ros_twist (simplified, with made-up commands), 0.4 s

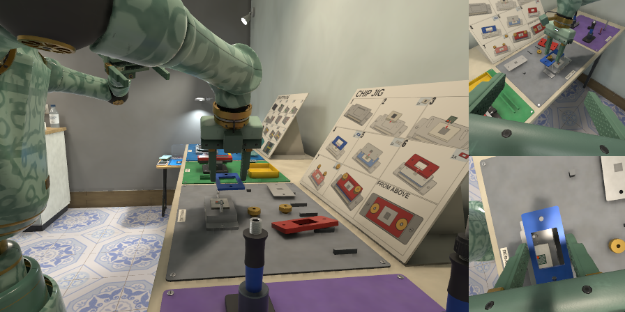R 507 -287 76, 12 35 -93, 95 -32 0, 51. L 399 -8 280, 37 -78 -50, -93 -31 -21, 110. Camera 266 -801 220, 44 88 -18, 90 -44 2

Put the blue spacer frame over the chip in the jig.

right_twist: {linear: {x: -0.050, y: -0.033, z: -0.024}, angular: {x: -0.04, y: 0.02, z: -0.01}}
right_gripper: {position: 0.048}
left_twist: {linear: {x: 0.000, y: 0.000, z: 0.000}, angular: {x: 0.00, y: 0.00, z: 0.00}}
left_gripper: {position: 0.110}
